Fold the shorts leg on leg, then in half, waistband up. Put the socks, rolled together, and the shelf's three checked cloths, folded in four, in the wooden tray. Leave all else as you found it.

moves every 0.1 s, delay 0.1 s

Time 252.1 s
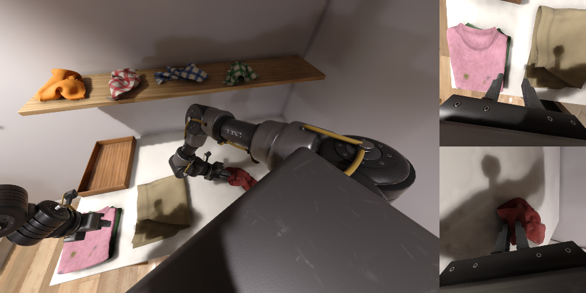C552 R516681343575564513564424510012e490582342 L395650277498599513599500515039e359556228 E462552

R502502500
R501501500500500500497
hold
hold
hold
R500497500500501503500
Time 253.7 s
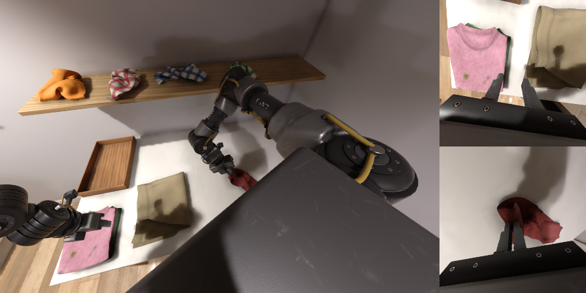C552 R517673343541591504591459509006e518566364 L395650277498599513599500515039e359556228 E462552

R504494500499503515500e556500513
R505495500499502515500e558503509
R507495500499502515500
R507496499499503515500
R506497499499503515500
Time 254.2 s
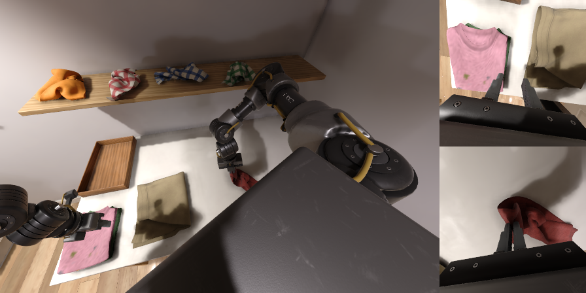C552 R520670343512599501599488504006e552565370 L395650277498599513599500515039e359556228 E462552

R505499499499503515500
R506499500499503515500
R507500500500503515500
R508500499501504515500
R509501498501504515500
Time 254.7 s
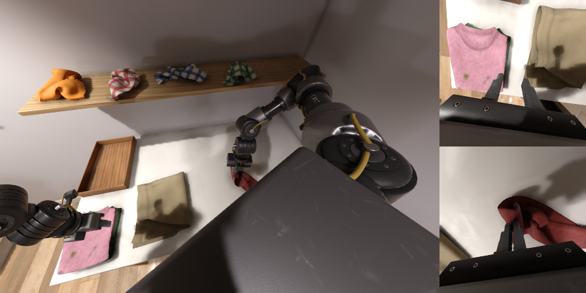C552 R523670343485599501599515498005e581566365 L395650277498599513599500515039e359556228 E462552

R509501498500504515500
R508500499500504515500
R508500499501504515500
R509501498501504515500
R508502498501504515500
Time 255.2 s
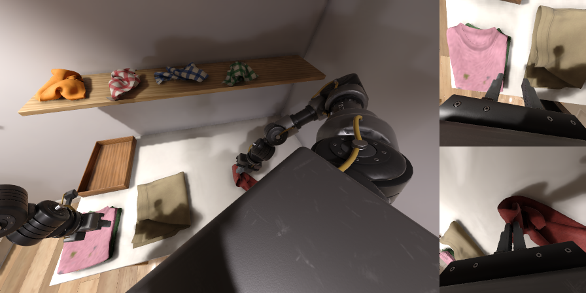C552 R528671342460591504591541491005e605567353 L395650277498599513599500515039e359556228 E462552

R507502499501503515500
R507502499502503515500
R506503498502504515500
R506505498502504515500
R505506498502503515504
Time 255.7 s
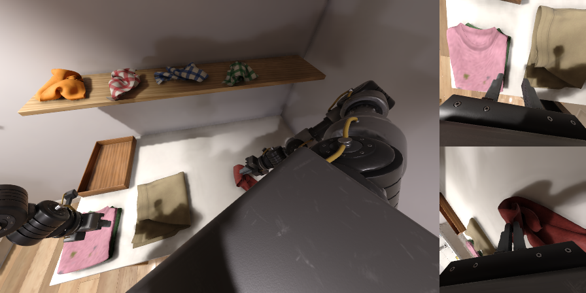C552 R532672342437577511576563487005e613569345 L395650277498599513599500515039e359556228 E462552

R505506498503503514500
R504505498502503511500
R503504498501502508500
R501502499501501505500
hold
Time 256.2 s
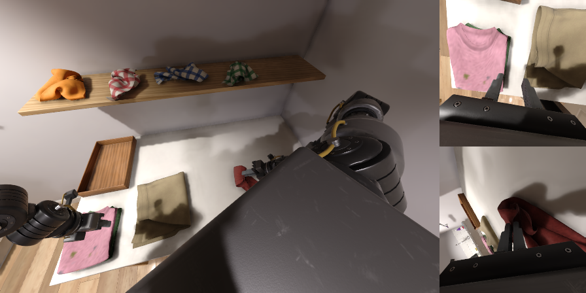C552 R534674341425564516563577487005e613575344 L395650277498599513599500515039e359556228 E462552

hold
hold
hold
R501500499500502500500
R503501498500504500500
R504502498500506500500
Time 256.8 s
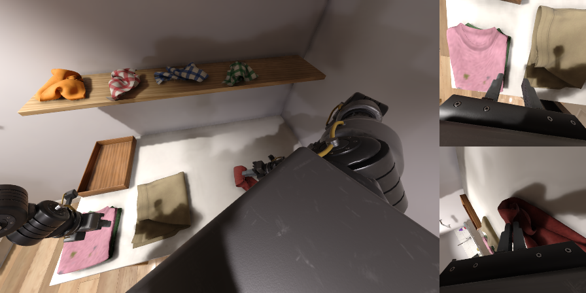C552 R534675341425564517563577486005e613575344 L395650277498599513599500515039e359556228 E462552

R505503497499507500500
R506503497499508500500
R506503497500508500500
R504502497500507500500
R503501498500504500513
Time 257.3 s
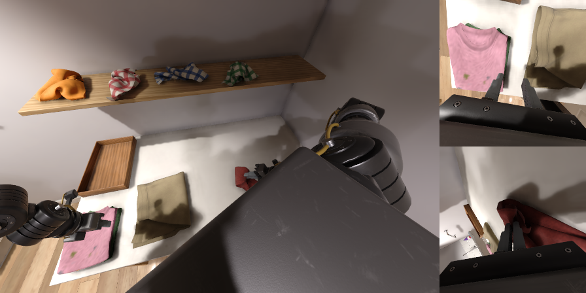C552 R537676339428564526560576477005e612579343 L395650277498599513599500515039e359556228 E462552

R503501499500502500500
R503502500e503502496
hold
R501500499500500499505
R503497498499500498500
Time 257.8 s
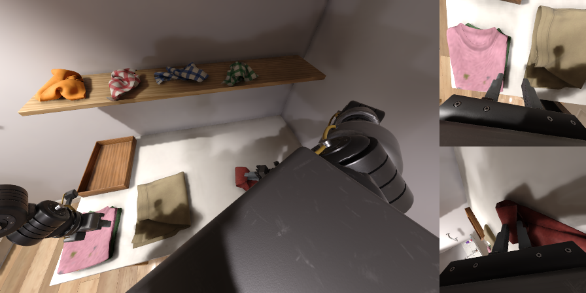C552 R538677339429564529560576476023e613580341 L395650277498599513599500515039e359556228 E462552

R506494497499500497508
R508491497498500495500
R507489497497499494505
R504490498496499491500
R501491499495499487504
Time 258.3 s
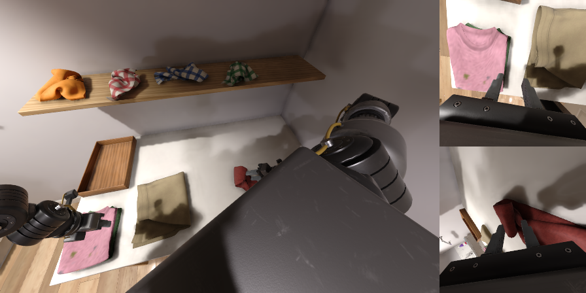C552 R541673337435571526566570473036e616574341 L395650277498599513599500515039e359556228 E462552

R498490500495498485500
R496490500495498486505
R495490501494498486500
R495491502494498486504
R494492502494498486500
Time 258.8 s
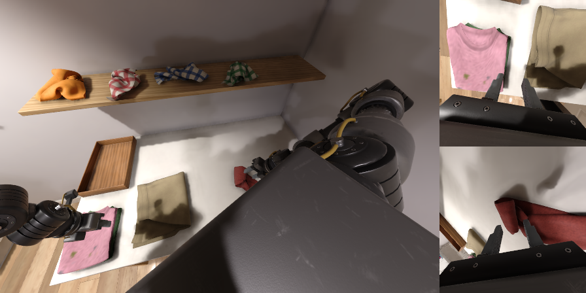C552 R540667338455588517582548470049e618565342 L395650277498599513599500515039e359556228 E462552

R493493502494498485505
R493495503495498485500
R493496503495498485500
R494499502495498485500
R494500502495498485504
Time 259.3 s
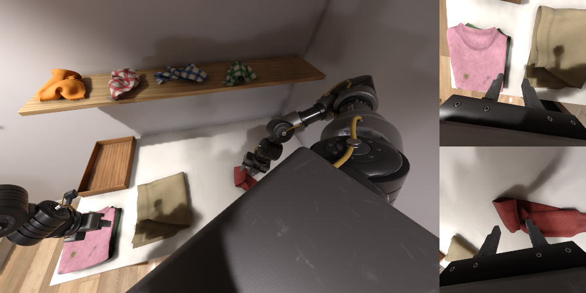C552 R536664339482598506593519470054e602567355 L395650277498599513599500515039e359556228 E462552

R494501502495499485500
R494502501495499484500
R494502501495499484500e444500522
R493501501495499484504
R493501501496499484500e446497515
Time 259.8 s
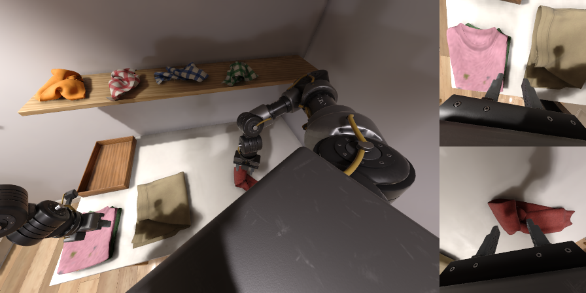C552 R534664341507600498595493471062e580568365 L395650277498599513599500515039e359556228 E462552

R493501500496499485500e447495511
R493501501496498485500e446493508
R493501502495498485504e447492505
R493501502495499485500e446493501
R492501502496499485500e447494498
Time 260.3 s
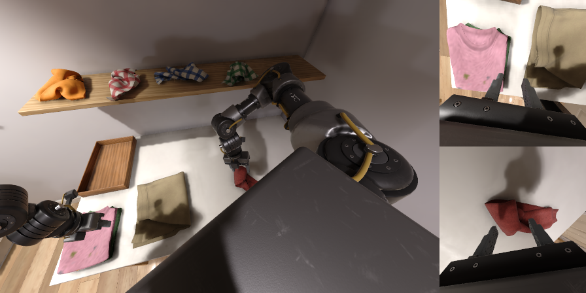C552 R530665341534594491590465475066e552565370 L395650277498599513599500515039e359556228 E462552

R491502502496498485500e446498494
R492502502496498486500e451498492
R493502502497499489500e464502492
R495502501498500493503e475505493
R498501500499500496500e489504496
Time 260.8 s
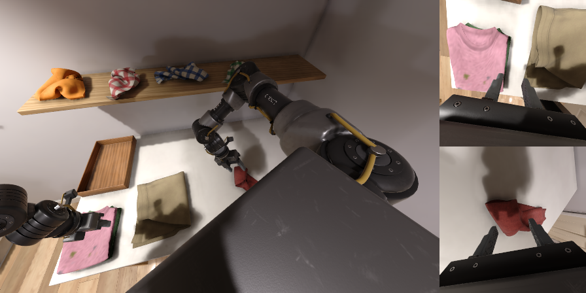C552 R526666343556581485579442480066e525564367 L395650277498599513599500515039e359555228 E462552

Re495502498
hold
hold
hold
hold
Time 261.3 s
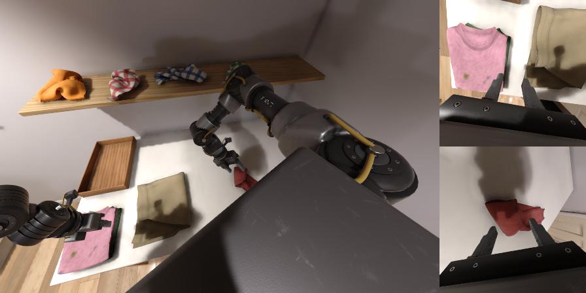C552 R525666343557581485578441480069e523565366 L395651277498599513599500515039e359556228 E462552

hold
R501501499500498499500
R502503498499497497500e487501496
R502505497499495496500
R501506496500494495503
R502508496499493494500
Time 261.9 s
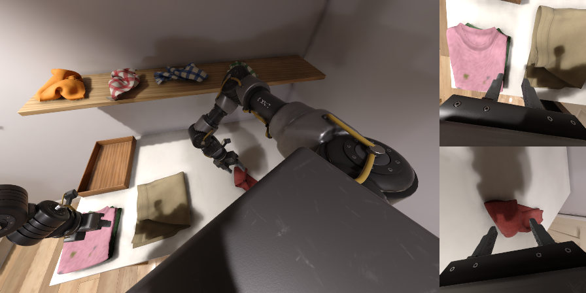C552 R526667342562578488576437485069e517567364 L395650277498599513599500515039e359556228 E462552

R503509498499494494500
R504509499499494494500
R502509500500495495500
R502511500500497498500
R502512501
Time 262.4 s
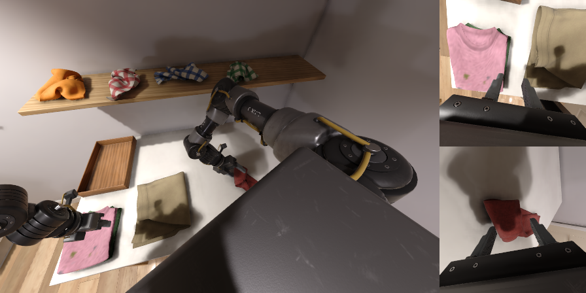C552 R527672341570571494571430494072e510574359 L395650277498599513599500515039e359556228 E462552

R502510500500499500500
R502507500500500500494
R501505500500500500500
R501503500500500500494
R501503500500500500494
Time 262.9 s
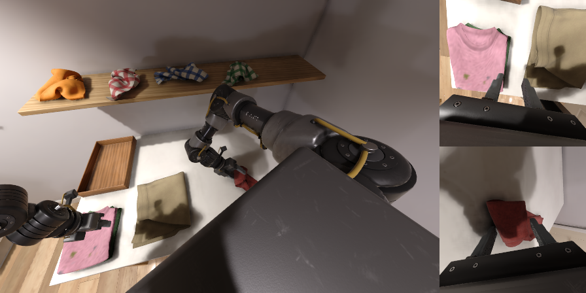C552 R528677341570571494571429494066e510577358 L395650277498599513599500515039e359556228 E462552

R502503500
R501503500500500500494
R501502500
R501502499500500500494
R502503499
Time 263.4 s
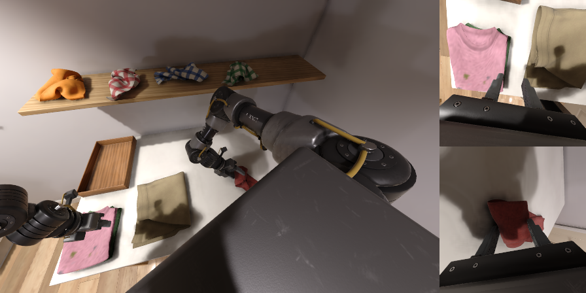C552 R529678341570571494570429494054e510578358 L395650277498599513599500515039e359556228 E462552

R502503500500500500494
R502503500
R502503500500500500494
R502503500
R501503500500500500494
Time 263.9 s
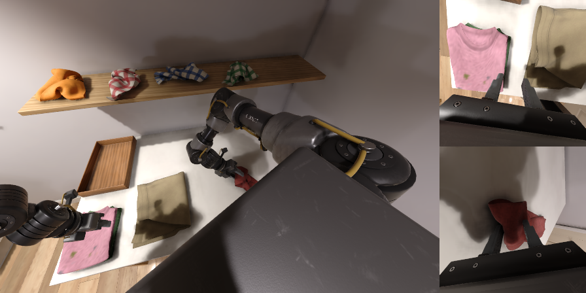C552 R530680341570571494571429494042e510579357 L395650277498599513599500515039e359556228 E462552

R502504500
R502504500500500500494
R503505500
R502503500500500500494
hold
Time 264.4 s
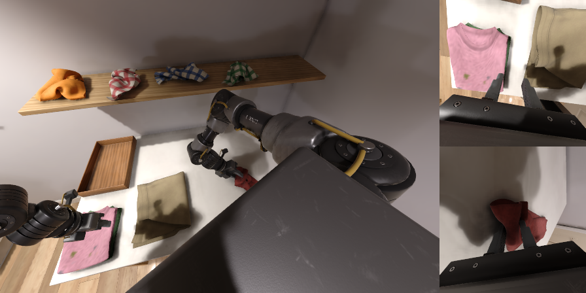C552 R530681341570571494571429494029e510580357 L395650277498599513599500515039e359556228 E462552

R501501501500500500494
hold
R501500500500500500494
hold
R500500500500500500495
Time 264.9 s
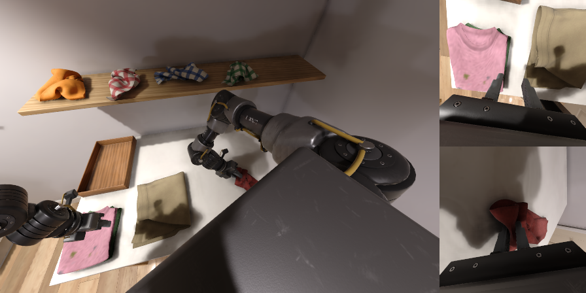C552 R530681341570571494571429494013e511581357 L395650277498599513599500515039e359556228 E462552

hold
hold
hold
R500500500500500500496
R500500500500500500504
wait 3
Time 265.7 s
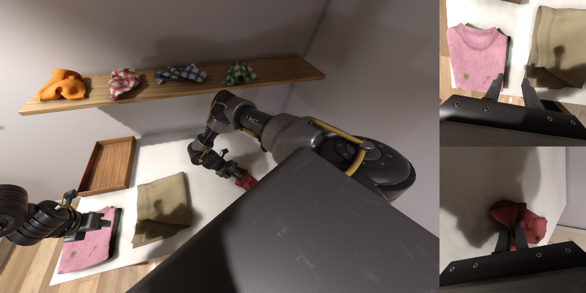C552 R530681341571570494570429494011e510581357 L395650277498599513599500515039e359556228 E462552

hold
R499501499500500501500
R496499498
R493497497501502502500
R489495495501503503500
R486494494500503504500
R484493493500504505500
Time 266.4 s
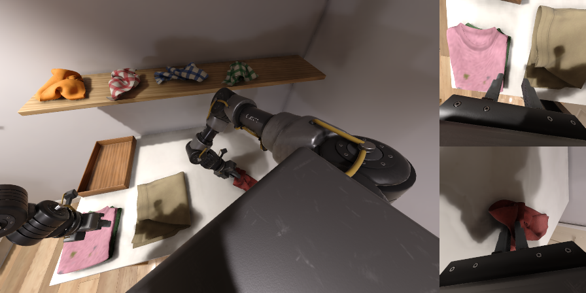C552 R526679339567573492573432492010e510578358 L395650277498599513599500515039e359556228 E462552

R484492493501505507500
R483492492502505511504
R484493492502506513500
R488494493503506513500
R492494494503505513500
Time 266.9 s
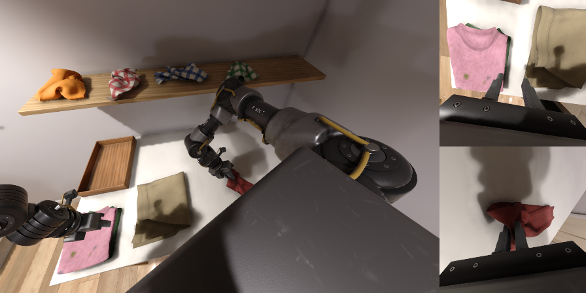C552 R518676335551585490583448482010e518572363 L395650277498599513599500515039e359556228 E462552

R497493496503504514500
R500493497503504514500
R502493497504505514500
R503493498504504514500e541498509
R503493499504504514500
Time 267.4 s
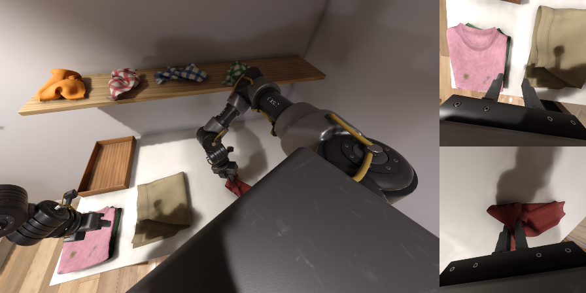C552 R517672334530595493591469473010e530568368 L395650277498599513599500515039e359556228 E462552

R504495499504504514500
R504496498504504514500
R505496498504504514500
R505498498504504514500
R505499497505503514500
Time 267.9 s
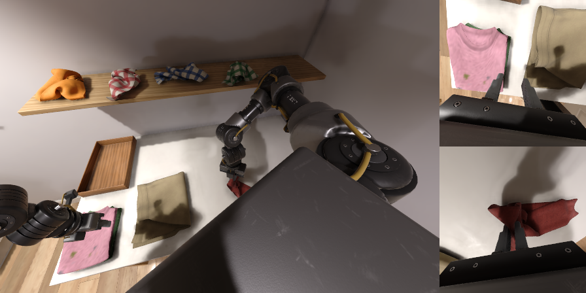C552 R520670333501600500594499465010e557568370 L395650277498599513599500515039e359556228 E462552

R507500497506503514500
R508500497506504514500
R508500496505504514500
R509500495505503514500
R509501495506503514500
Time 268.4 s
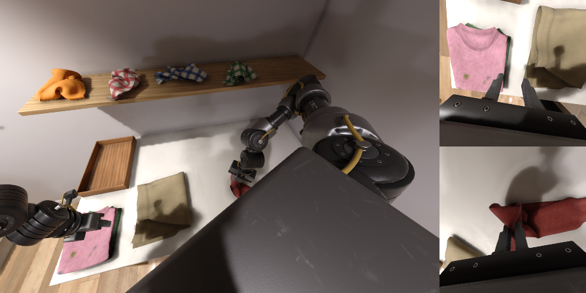C552 R524670330477597510588525460010e584574362 L395650277498599513599500515039e359556228 E462552

R509500495506504514500
R509500496506504514500
R509500498507503514500
R509500500508503514500
R508501500508503514500
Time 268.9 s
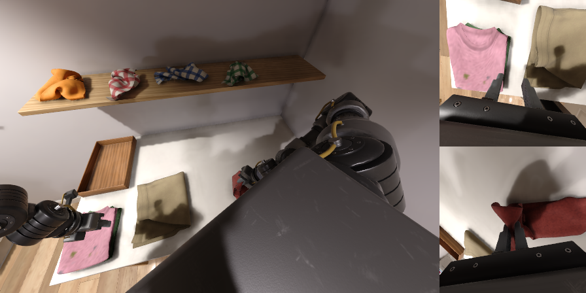C552 R528671328458588521578547459010e606578348 L395650277498599513599500515039e358556228 E462552

R507503499508503514500
R506505498508503514500
R506506498509503514500
R506507497508503513500
R505505497506503510500
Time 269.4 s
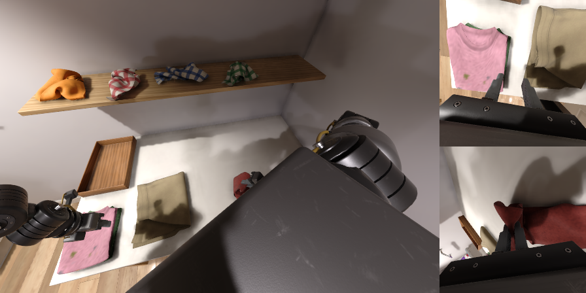C552 R533673327439570537560571464010e613590336 L395650277498599513599500515039e359556228 E462552

R503504497505502507500
hold
hold
R499500500500500501500
hold
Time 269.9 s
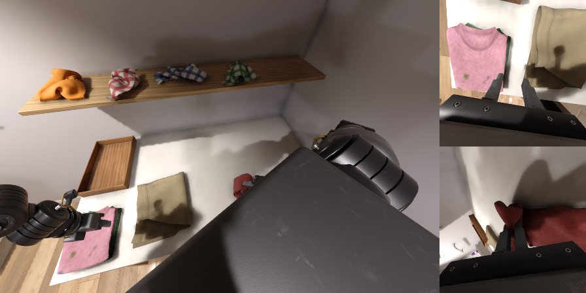C552 R534674326435564541555577466010e613594334 L395650277498599513599500515039e359556228 E462552

hold
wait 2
R500500498
R501500496
R502501494500499500500
R502501493
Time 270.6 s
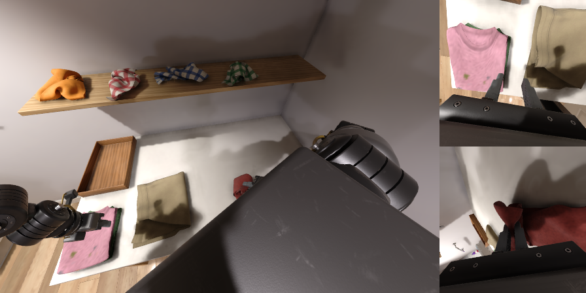C552 R534674325435564541555577466010e613594333 L395650277498599513599500515039e359556228 E462552

R502501492500499500500
R502501492500499501500
R502501492500498500500
R502501493
R502501494
